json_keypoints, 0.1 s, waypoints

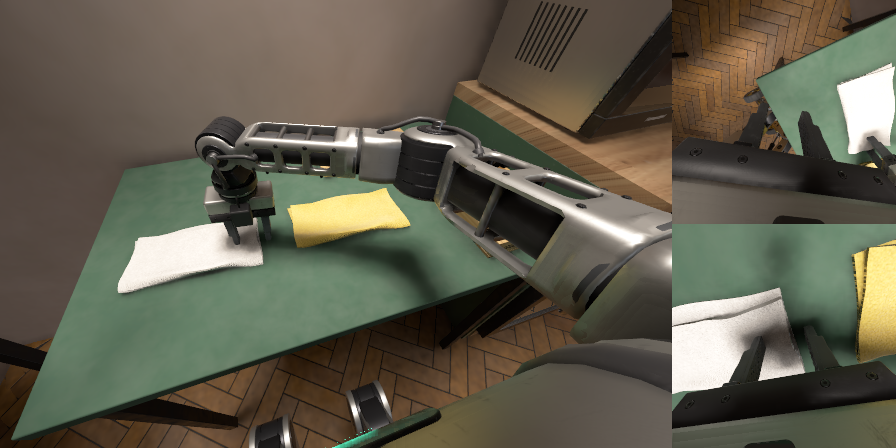R 471 48 16, 0 6 -100, -6 -100 -6, 52. L 299 340 172, 0 0 -100, 80 -60 0, 40. Base. Head -17 49. Camera 114 -23 415, 63 -20 -75, -30 -95 0
{"right": {"points": [470.7, 40.5, 135.5, 473.4, 83.8, 18.0, 468.7, 12.1, 13.5]}, "left": {"points": [299.5, 340.4, 291.9, 323.5, 322.4, 171.9, 275.2, 358.4, 171.9]}, "base": [0.0, 0.0, 0.000], "head": [-0.302, 0.849]}

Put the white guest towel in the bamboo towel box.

{"right": {"points": [470.4, 42.4, 133.0, 473.0, 85.8, 15.5, 468.3, 13.6, 11.0]}, "left": {"points": [299.8, 340.5, 291.6, 323.8, 322.5, 171.5, 275.6, 358.5, 171.6]}, "base": [-0.4, 0.0, 0.000], "head": [-0.297, 0.839]}
